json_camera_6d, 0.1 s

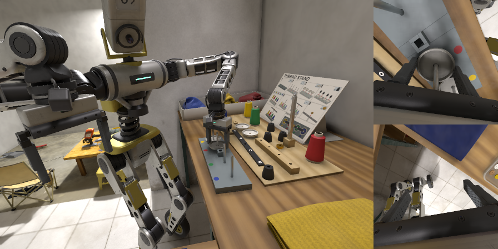R -216 70 352, 9 93 35, -61 33 -72, 110. L 134 82 758, 9 93 36, -76 -17 63, 74. Base. Camera 1208, -9 -93 -35
{"right": {"position": [-0.216, 0.070, 0.352], "rotation": [0.786, 0.150, -0.599, -0.611, 0.333, -0.718], "gripper": 0.110}, "left": {"position": [0.134, 0.082, 0.758], "rotation": [-0.648, 0.326, -0.688, -0.756, -0.170, 0.632], "gripper": 0.074}, "base": [0.000, 0.000, 0.000]}

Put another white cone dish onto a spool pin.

{"right": {"position": [-0.216, 0.070, 0.353], "rotation": [0.786, 0.151, -0.599, -0.611, 0.334, -0.718], "gripper": 0.110}, "left": {"position": [0.135, 0.094, 0.762], "rotation": [-0.648, 0.325, -0.689, -0.756, -0.168, 0.632], "gripper": 0.064}, "base": [0.000, 0.000, 0.000]}
